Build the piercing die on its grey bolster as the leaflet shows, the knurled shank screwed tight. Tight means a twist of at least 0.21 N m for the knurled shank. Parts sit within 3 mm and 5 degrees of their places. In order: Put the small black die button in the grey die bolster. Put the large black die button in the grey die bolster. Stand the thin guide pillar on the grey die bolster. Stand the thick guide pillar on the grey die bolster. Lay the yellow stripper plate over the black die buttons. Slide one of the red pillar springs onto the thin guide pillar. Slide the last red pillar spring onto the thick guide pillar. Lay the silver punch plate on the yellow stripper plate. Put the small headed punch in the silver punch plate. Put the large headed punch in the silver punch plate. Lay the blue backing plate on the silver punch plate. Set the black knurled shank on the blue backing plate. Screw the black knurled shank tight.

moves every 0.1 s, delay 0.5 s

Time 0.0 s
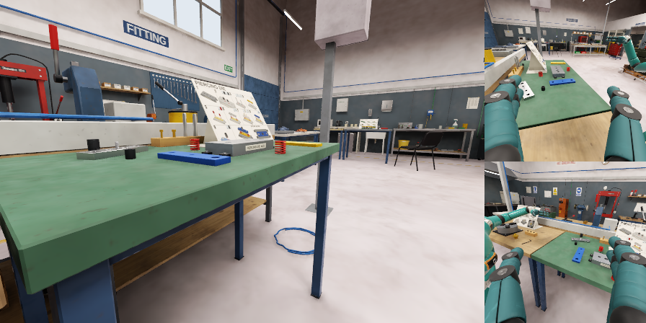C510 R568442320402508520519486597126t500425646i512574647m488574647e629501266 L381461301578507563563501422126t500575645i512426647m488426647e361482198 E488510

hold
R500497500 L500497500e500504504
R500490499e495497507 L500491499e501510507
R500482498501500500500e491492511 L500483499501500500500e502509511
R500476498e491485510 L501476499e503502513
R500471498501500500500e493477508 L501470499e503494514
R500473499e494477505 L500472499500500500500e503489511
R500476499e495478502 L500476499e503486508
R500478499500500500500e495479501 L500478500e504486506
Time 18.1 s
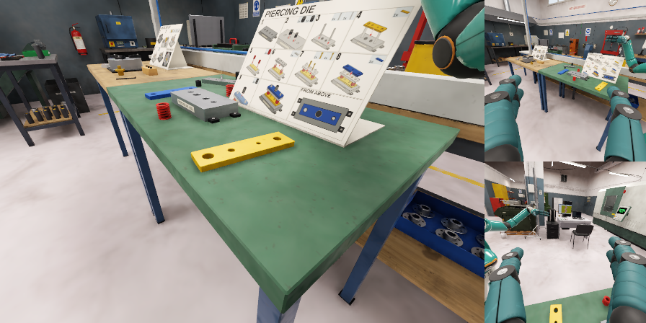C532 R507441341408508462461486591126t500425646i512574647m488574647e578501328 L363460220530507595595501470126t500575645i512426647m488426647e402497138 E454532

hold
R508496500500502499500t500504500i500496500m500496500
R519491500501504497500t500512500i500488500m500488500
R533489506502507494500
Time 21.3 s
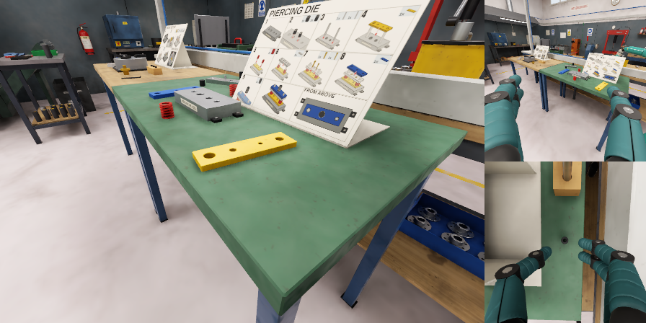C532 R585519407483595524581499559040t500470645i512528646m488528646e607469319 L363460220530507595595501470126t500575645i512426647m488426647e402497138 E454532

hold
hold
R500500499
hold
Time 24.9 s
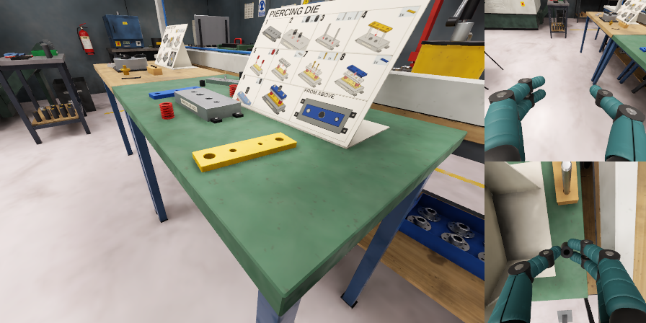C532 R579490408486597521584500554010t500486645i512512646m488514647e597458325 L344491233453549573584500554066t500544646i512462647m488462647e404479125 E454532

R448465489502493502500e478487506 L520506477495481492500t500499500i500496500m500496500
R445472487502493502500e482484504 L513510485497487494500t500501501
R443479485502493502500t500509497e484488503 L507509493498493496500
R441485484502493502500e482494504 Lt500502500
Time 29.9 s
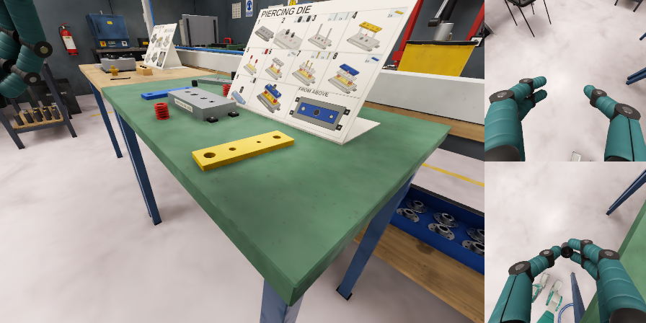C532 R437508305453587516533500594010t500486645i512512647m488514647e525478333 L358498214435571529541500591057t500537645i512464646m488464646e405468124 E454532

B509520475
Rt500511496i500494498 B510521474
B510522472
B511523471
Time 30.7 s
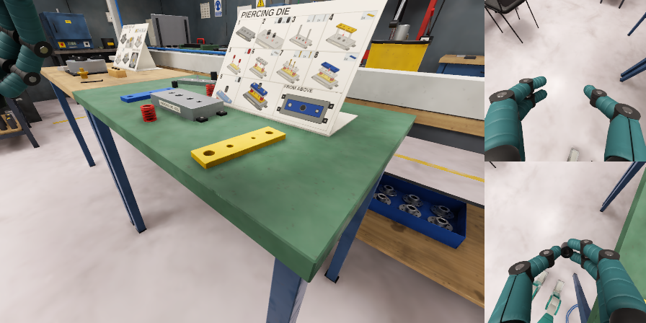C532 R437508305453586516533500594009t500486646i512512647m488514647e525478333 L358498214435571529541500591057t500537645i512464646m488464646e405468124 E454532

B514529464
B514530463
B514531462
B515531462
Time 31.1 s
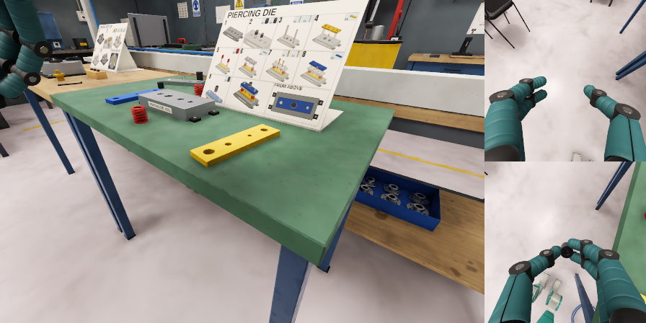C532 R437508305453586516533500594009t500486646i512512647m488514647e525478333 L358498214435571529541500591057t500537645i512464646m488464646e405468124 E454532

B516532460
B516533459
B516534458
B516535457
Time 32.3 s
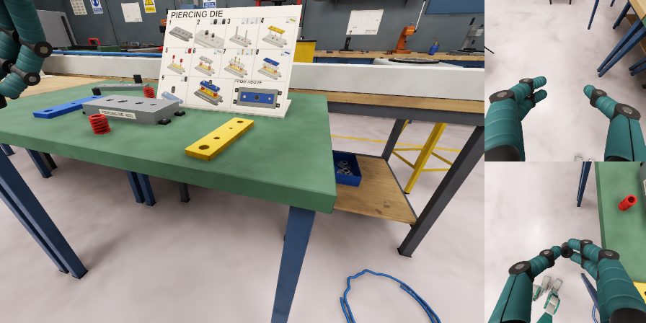C532 R437508305453586516533500594009t500486646i512512647m488514647e525478333 L358498214435571529541501591057t500537645i512464646m488464646e405468124 E454532

B519539450
B519540450
B520540450
B520541450
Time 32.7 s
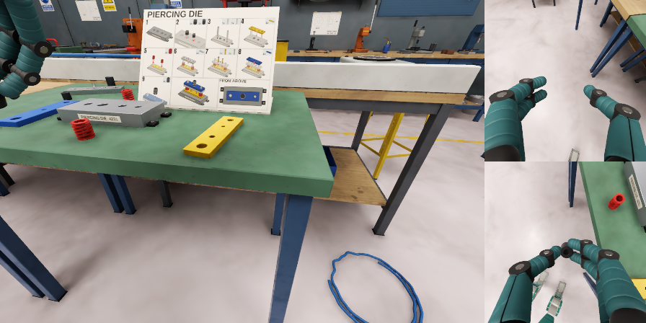C532 R437508305453586516533500594009t500486646i512512647m488514647e525478333 L358498214435571529541500591057t500537645i512464646m488464646e405468124 E454532

B520541450
B520541449
B520541448
B520540449
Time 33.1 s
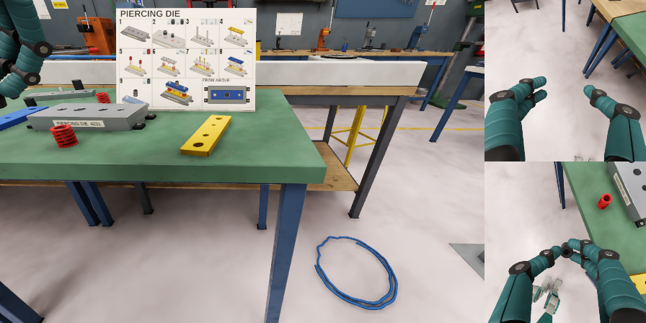C532 R437508305452586516533500594009t500486646i512512647m488514647e524478333 L358498214435571529541501591057t500537645i512464646m488464646e405468124 E454532

B520541449
B520541449
B520541449
B520541449
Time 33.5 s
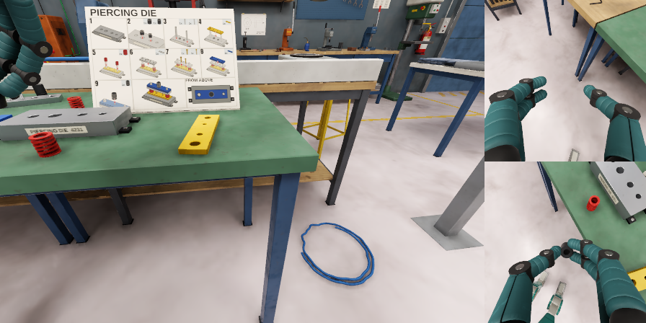C532 R437508305453586516533500594009t500486646i512512647m488514647e525478333 L358498214435571529541500591057t500537645i512464646m488464646e405468124 E454532

B520541449
B520540449
B519540450
B519540450
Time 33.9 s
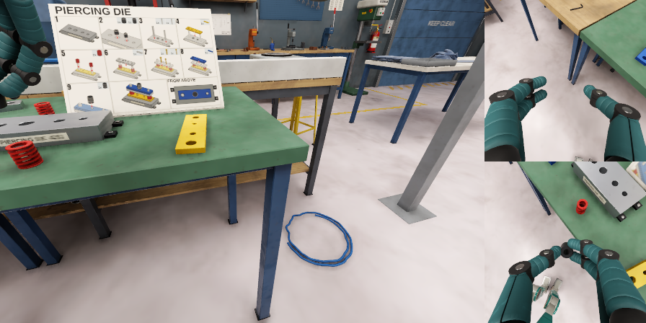C532 R437507305452586516533500594009t500486646i512512647m488514647e525478333 L358498214435571529541500591057t500537645i512464646m488464646e405468124 E454532

B519540451
B519539451
B519538452
B519538452
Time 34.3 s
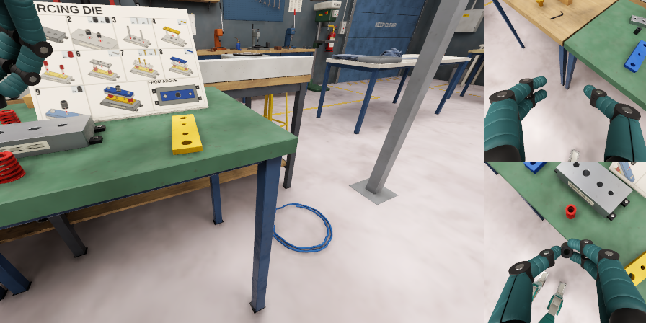C532 R437508305453586516533500594009t500486646i512512647m488514647e525478334 L358498214435571529541501591057t500537645i512464646m488464646e408468123 E454532

B519538452
B518538453
B518537454
B518537454
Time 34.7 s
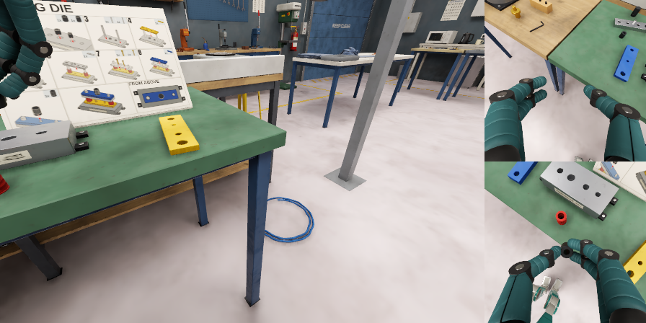C532 R437508305453586516533500594009t500486646i512512647m488514647e525478333 L358498214436571529541500591057t500537645i512464646m488464646e405468124 E454532

B517536456
B516535457
B516534457
B516534457
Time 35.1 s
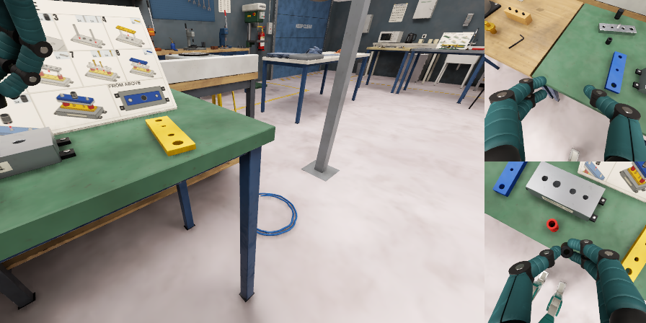C532 R437508305453586516533500594009t500486646i512512647m488514647e525478333 L358498214435571529541500591057t500537645i512464646m488464646e405468124 E454532

B516533459
B516532460
B515531462
B514530463
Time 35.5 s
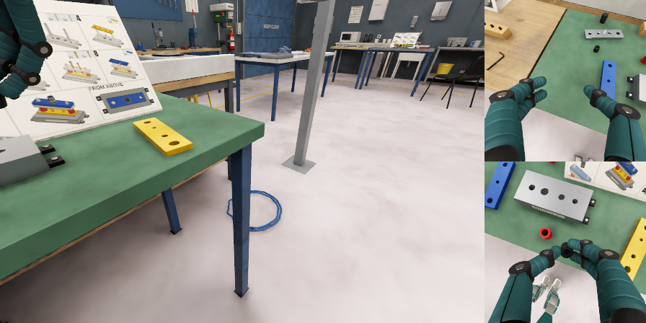C532 R437508305453586516533500594009t500486646i512512647m488514647e525478333 L358498214435571529541500591057t500537645i512464646m488464646e405468124 E454532

B514530463
B513529464
B513527466
B512526467
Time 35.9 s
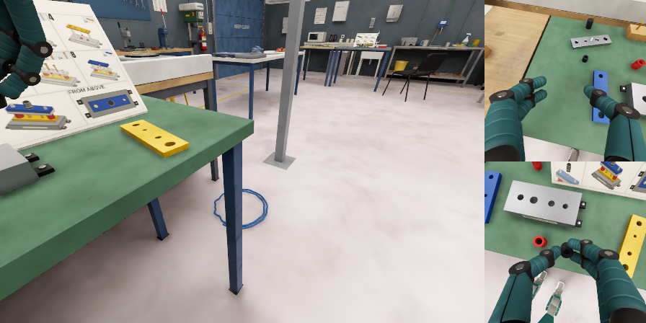C532 R437508305453587516533500594009t500486646i512512647m488514647e525478334 L358498214436571529541500591057t500537645i512464646m488464646e408468123 E454532

B512525469
B511524470
B511523472
B510523473
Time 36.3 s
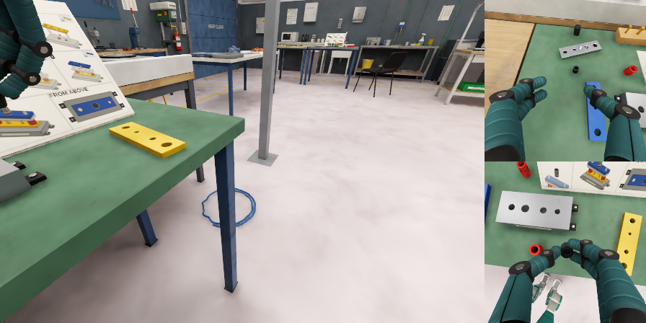C532 R437508305453587516533500594009t500486646i512512647m488514647e525478333 L358498214436571529541500591057t500537645i512464646m488464646e405468124 E454532

B510521474
B509519475
B508518477
B508518479
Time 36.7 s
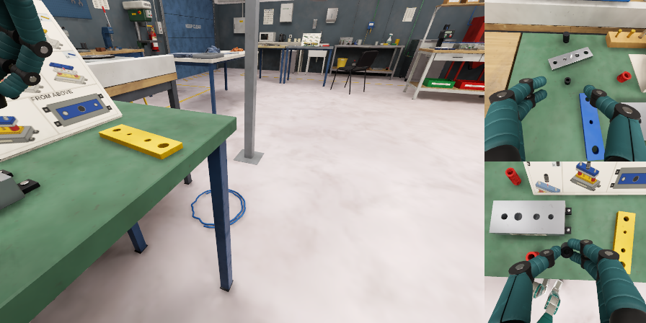C532 R437508305453586516533500594009t500486646i512512647m488514647e525478333 L358498214435571529541500591057t500537645i512464646m488464646e405468124 E454532

B507517480
B507515482
B506513484
B506512485
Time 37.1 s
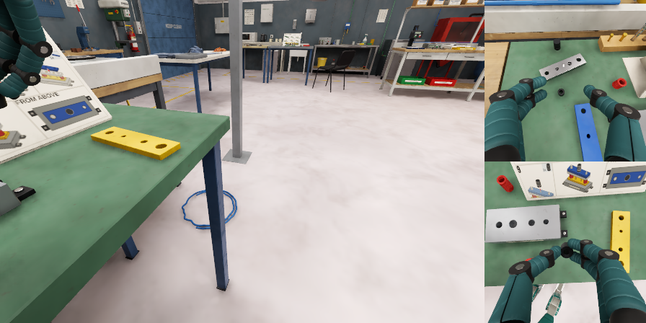C532 R437508305453587516533500594009t500486646i512512647m488514647e525478334 L358498214435571529541500591057t500537645i512464646m488464646e406468123 E454532

B505511486
B504509488
B503508490
B503507492
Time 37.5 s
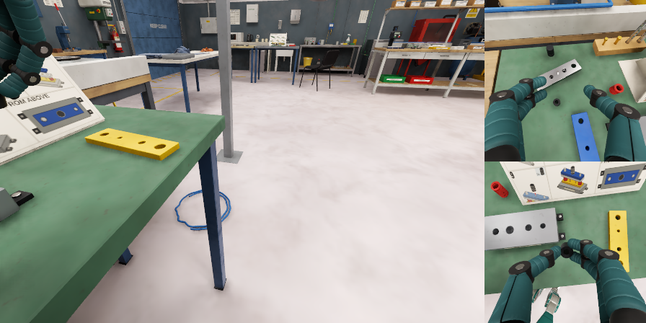C532 R437508305453587516533500594009t500486646i512512647m488514647e525478333 L358498214436571529541500591057t500537645i512464646m488464646e405468124 E454532

B503506493
B502504495
B501503497
hold
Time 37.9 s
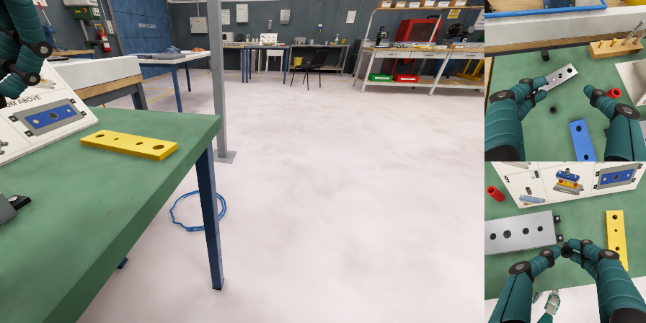C532 R437508305453587516533500594009t500486646i512512647m488514647e525478333 L358498214435571529541500591057t500537645i512464646m488464646e405468123 E454532

hold
hold
hold
E502500
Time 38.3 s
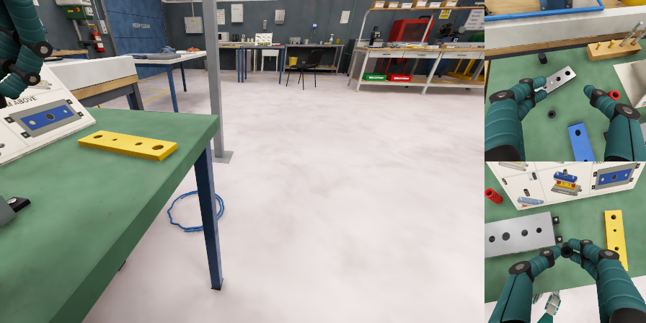C532 R437508305453587516533500594009t500486646i512512647m488514647e525478333 L358498214436571529541500591057t500537645i512464646m488464646e405468124 E454532

E515499
E539497
E569495
E599494
E626492
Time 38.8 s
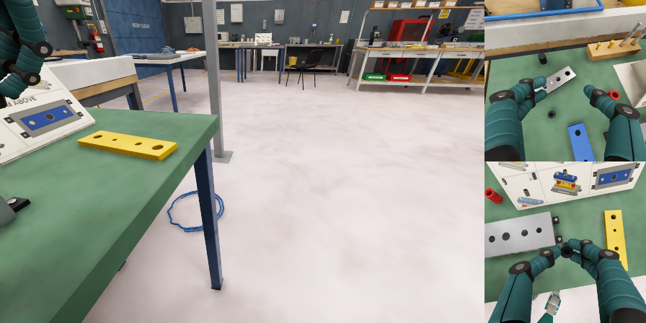C532 R437508305453587516533500594009t500486646i512512647m488514647e525478333 L358498214436571529541500591057t500537645i512464646m488464646e405468124 E454532

E646491
E659490
E663490
E659490
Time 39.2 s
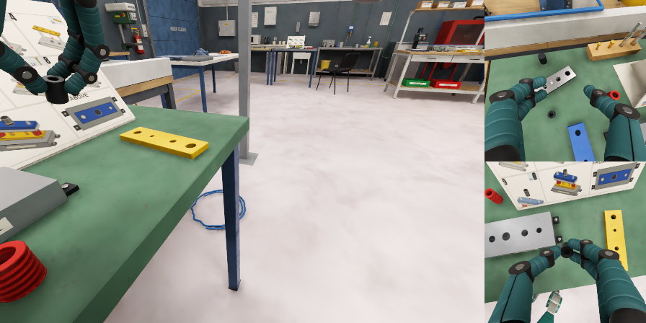C531 R457508317458587527555500584009t500486646i512512647m488514647e549478324 L359498248444571543562500579057t500537645i512464646m488464646e382469149 E468531

E646491
E625492
E599494
Rm500489496 E567496
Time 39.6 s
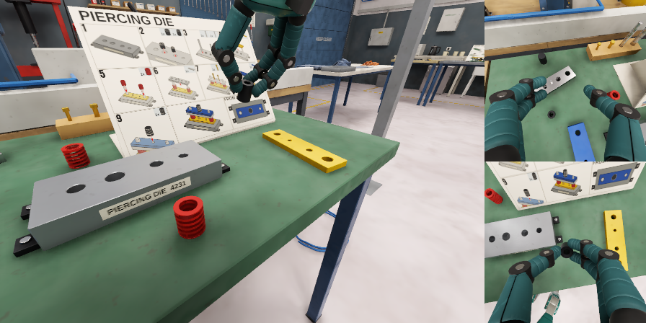C528 R520509324483587547594500533009t500486646i512512647m488514647e597479273 L400499328482571568597500525057t500537645i512464646m488464646e359470236 E506528

hold
hold
hold
hold
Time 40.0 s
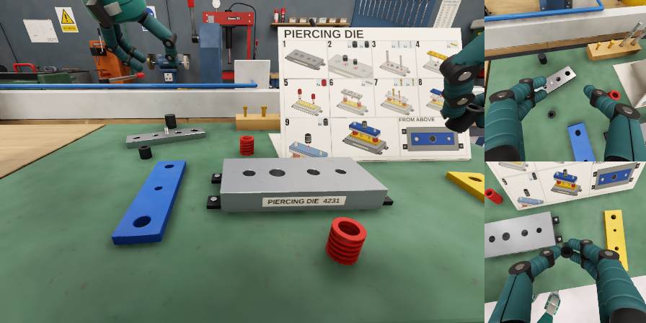C526 R569510296512587549597500476009t500486646i512512647m488514647e606480212 L471500366522571567595500468057t500537645i512464646m488464646e386471311 E539526

hold
hold
hold
R494504504498499501500
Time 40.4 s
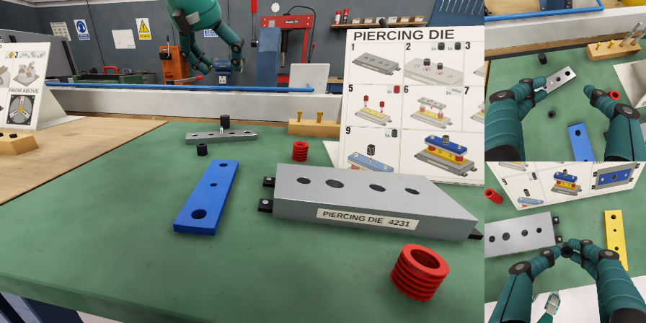C526 R577510287518587547593500464009t500486646i512512647m488514647e604480198 L489500368531571564590500456057t500537645i512464646m488464646e397471324 E546526

R487508509496498501500
R478514517492497502500
R470520523489495504500
R464525527485494504500
R462527528484493504500
R465526526485494504500
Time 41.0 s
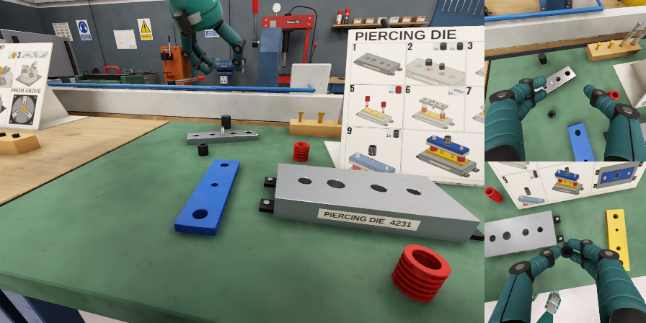C526 R575512289516588545594500466009t500486646i512512647m488514647e602481202 L489500368531571564590500456057t500537645i512464646m488464646e397471324 E546526

R470524522487495503500
R479518515492496502500
R487513510496498501500
R493508505498499500500
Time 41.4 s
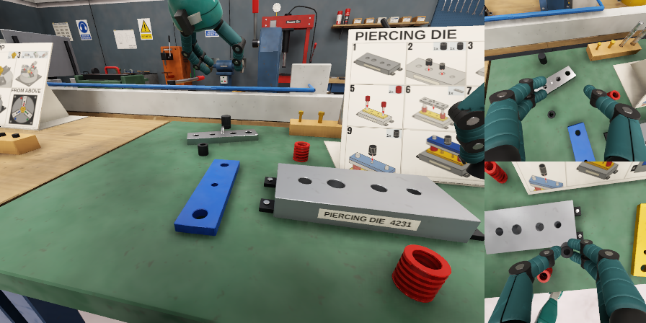C526 R561522299508596527596500473009t500486646i512512647m488514647e592482221 L489500368531571564590500456057t500537645i512464646m488464646e398471324 E546526

R496505502499499500500
hold
R500501500
hold
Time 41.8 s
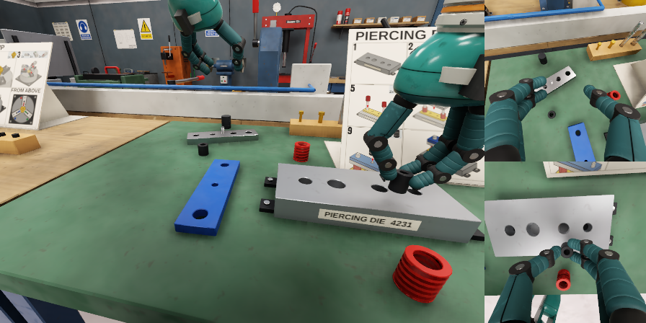C526 R551530306503599513598500479009t500486646i512512647m488514647e581483232 L489500368531571564590500456057t500537645i512464646m488464646e398471324 E546526

hold
R501500501
R501500503
R501500505
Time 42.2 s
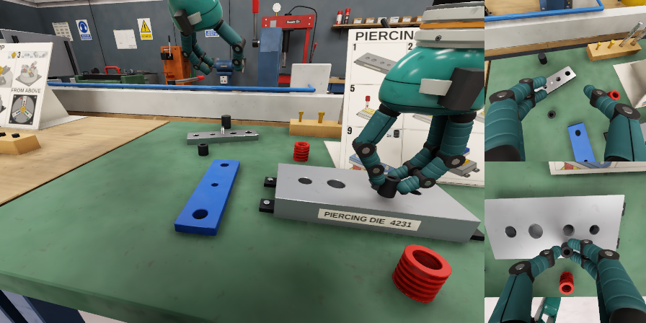C526 R550532307503599512598500480009t500486646i512512647m488514647e579483233 L489500368531571564590500456057t500537645i512464646m488464646e397471324 E546526

R502500505500500499500
R502500505
R502500505
R502500505
R502500504501500499500
R502500504
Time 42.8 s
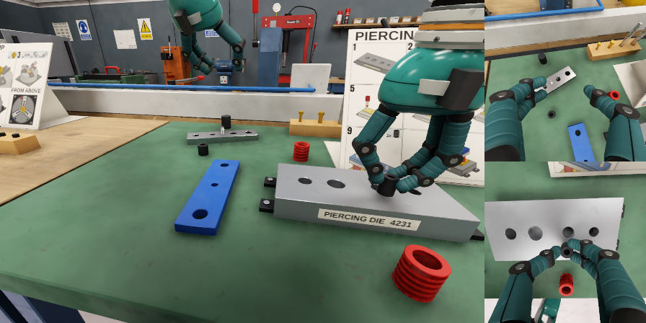C526 R551532308503599512598500480009t500486646i512512647m488514647e578483234 L489500368531571564590500456057t500537645i512464646m488464646e397471324 E546526

R502500505
R502500505
R501500505500500499500
R501501504
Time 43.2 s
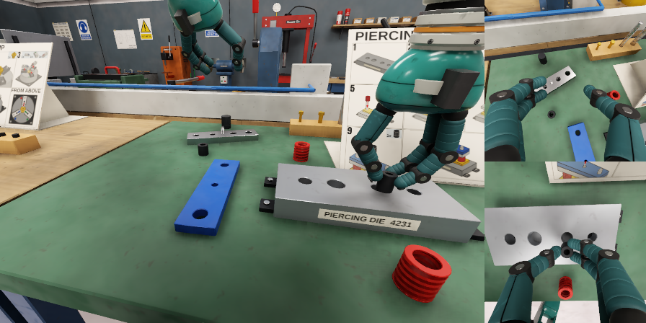C526 R552532311504599513598499480009t500486646i512512647m488514647e577482235 L489500368531571564590500456057t500537645i512464646m488464646e398471324 E546526

R501503503
R501504502
R500505501
R500505500
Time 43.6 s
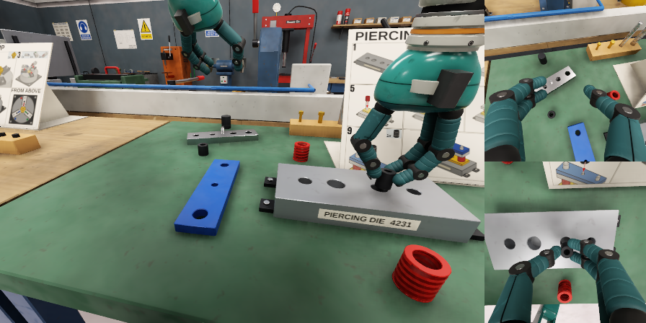C526 R553532312504599513598498479009t500486646i512512647m488514647e576481236 L489500368531571564590500456057t500537645i512464646m488464646e398471324 E546526

R500505500
R500504500
hold
hold
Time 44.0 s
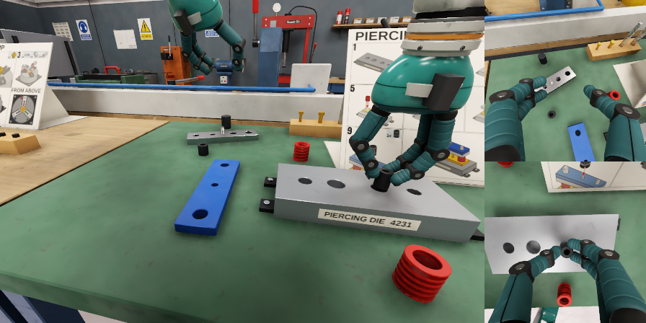C526 R553534314505599513598498480009t500486646i512512647m488514647e575482237 L489500368531571564590500456057t500537645i512464646m488464646e398471324 E546526

hold
R501500500t500505498i500497499m500494498 L497508499496500502500t500495500i500505500m500505500
Rt500499500i500499500m500499500 L493517498491500504500
Rt500499500i500502500m500502500 L489526497484500507500t500495500
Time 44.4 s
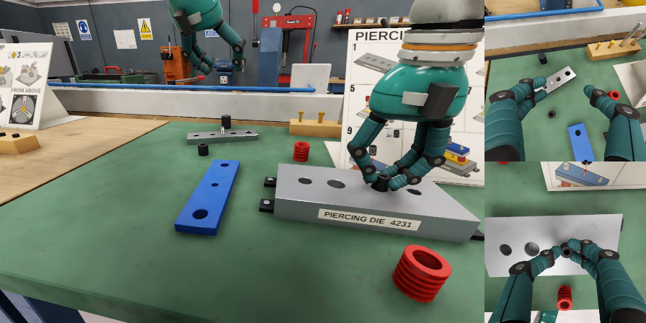C526 R553535314505599513598498480009t500486646i512512647m488514647e575483237 L489500368531571564590500456057t500537645i512464646m488464646e398471324 E546526

R500499500t500498500i500503500m500503500 L487533497479501510500
R500496500t500497500i500504500m500504500 L487535497476501512500t500491498i500507499m500507499
R499491499t500493500i500509500m500508500 L486536497474500513500t500497500i500502500m500502500
R499482498t500493500i500509500 L487535497475500512500t500501500
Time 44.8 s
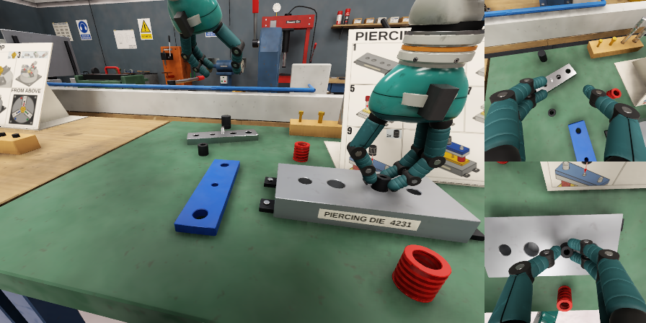C526 R553535314505599513598498480011t500485646i512512647m488514647e575483237 L488504368529575559590500456050t500534645i512467646m488467646e397471324 E546526

R499474497m500504499 L488534496477501511500t500504501
R499474497e502490500 L491528496482501509500
R499480497i500501500 L494521498488501506500
R500490498 L497513499494500503500
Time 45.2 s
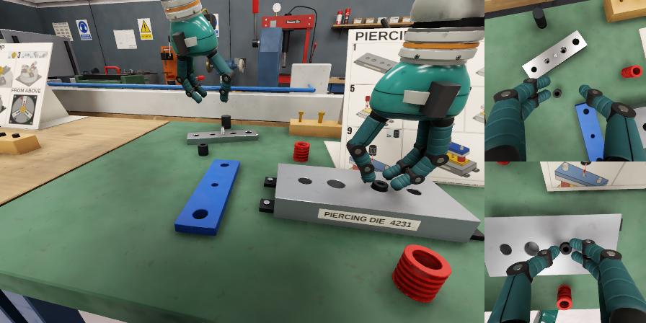C526 R553533314505599513598498480020t500481646i512517647m488519647e575482237 L481519366514594530590500456039t500528645i512472646m488472646e402474327 E546526

R500496499 L499508500497500502500
hold
L500501500
hold
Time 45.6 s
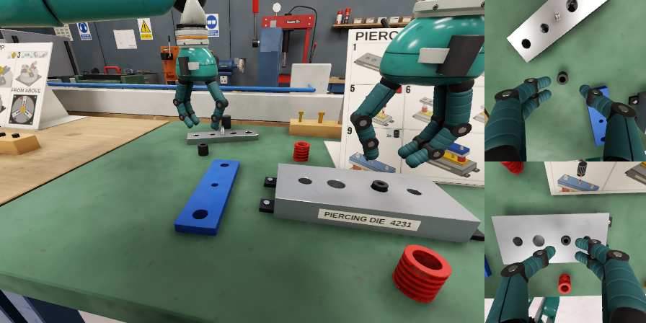C526 R552523312505599513598498480030t500476646i512523647m488523646e576478237 L477531364502600503589500455044t500531645i512471646m488471646e409481330 E546526

hold
L500504501t500496500i500504500m500504500
L500510502t500495500
L500514501t500495500i500504500m500504500
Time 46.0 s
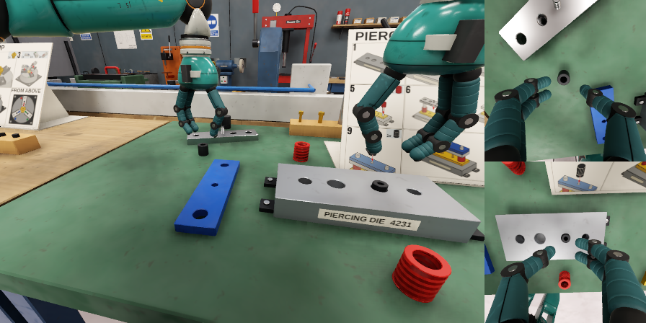C526 R552522312505599513598498479030t500476646i512523647m488523646e577477237 L477533364500600500589500455044t500531646i512470646m488470646e410482330 E546526

L501516501t500495500i500504500m500504500
L501515501t500495500i500504500m500504500
L500512500t500495500i500504500m500504500
L500508500t500495500i500504500m500504500
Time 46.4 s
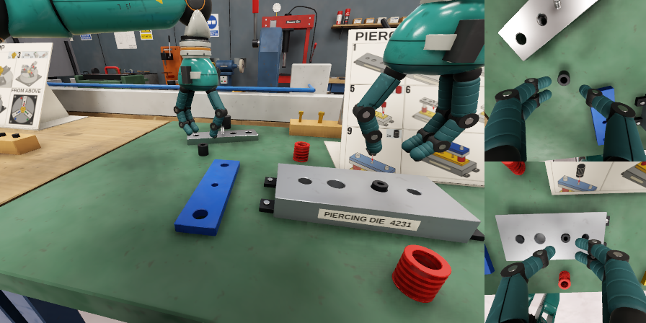C526 R552522312505599513598498479030t500476646i512523647m488523646e577477237 L476535364500600500589500455038t500528646i512473646m488473646e410483330 E546526

L500505500t500495500i500504500m500504500
Lt500495500i500504500m500504500
Lt500495500i500504500m500504500
Lt500501500i500504500m500499500
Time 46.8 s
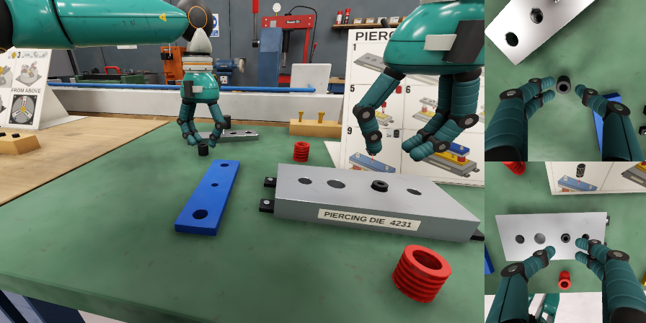C526 R552522312505599513598498479030t500476646i512523647m488523646e577477237 L477541365500600500589500455028t500522645i512477646m488477646e411486330 E546526

Li500504500m500499500
R501499499 Lt500496499i500501500m500502500
R506497495 Lt500491498i500503499m500505499
R513494488 Lm500505499
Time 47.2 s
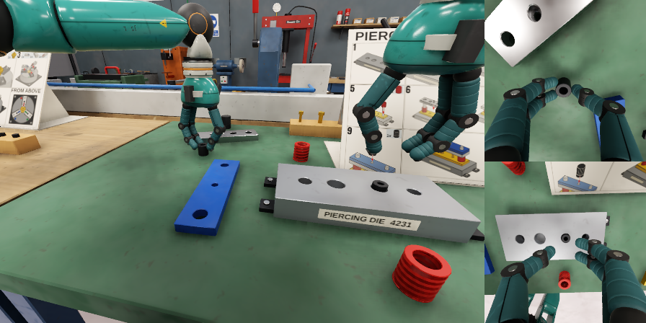C526 R552522312505599513598498480030t500476646i512523647m488523646e577477237 L477543365500600500589500455019t500517646i512482646m488481647e411486330 E546526

R525494478501500500500 L500499500t500494498i500504498
R535495469502500500500 L501497499i500505498m500506498
R542496463508501499500 L503494497500498500500t500493497i500506498m500507498
R544496460515503498500 L508490494500496500500
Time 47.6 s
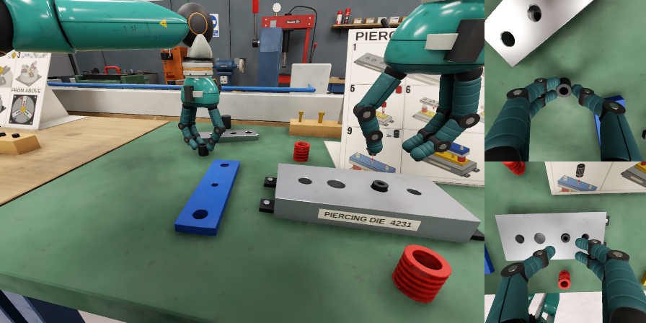C526 R553522311505599513598498480030t500476646i512523647m488523646e578477236 L477543365500600500589500455017t500517646i512483647m488481647e411486330 E546526

R545497458519503497500e540516427 L519486486500492500500i500505498
R544498459520503497500 L531484478500488500500m500507498e521509507
R545499459521503496500 L540484472500483501500t500491497i500506498m500508498e529509509
R544499460521504496500 L545484469500479500500t500490496i500507498m500509497e534499511
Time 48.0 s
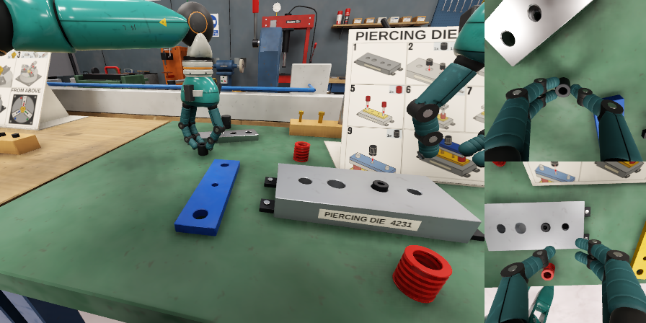C526 R567519299506598519598498479030t500476646i512523647m488523646e592478222 L477542364500600500590500456017t500516646i512484646m488481647e411486330 E546526

R543499461519503496500 L547484466500476500500e537491512
R538500465516502496500 L546486465500475500500e539488511
R529500474511502497500 L547488466500474500500e542487510
R520499483507502498500 L548489466500474500500e546490507
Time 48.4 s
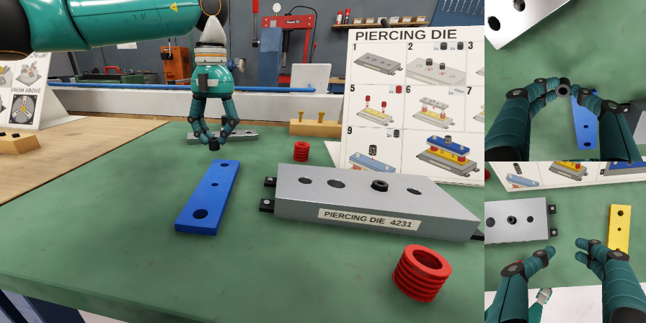C526 R586518282513588546597499474030t500476646i512523647m488523646e606484188 L489535356500600500596500472016t500516645i512484646m488481647e419488333 E546526

R510501492 L548493466500475500500e548492503
R503500498501500500500 L547494466500476500500e548490500
L544498468500479500500e545492498
L539503471500482500500e541500495
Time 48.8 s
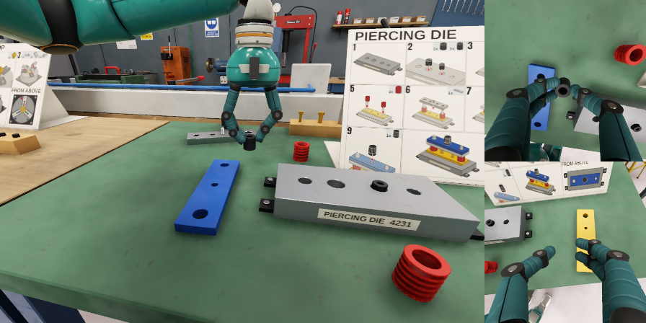C526 R602517267520574565596499471030t500476646i512523647m488523646e606485158 L509529341500600500600500508016t500515645i512484646m488481647e436483338 E546526

L528507479500487499500
L517509488500492499500
L507509495500495500500
L503506498
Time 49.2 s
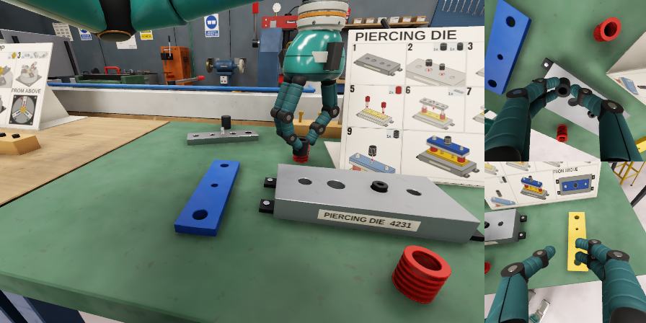C526 R604518265521572567595500470030t500476646i512523647m488523646e605484153 L529527326499600500591501542016t500515645i512484646m488481647e457480338 E546526

L501503500
L500501500500500499500
hold
hold
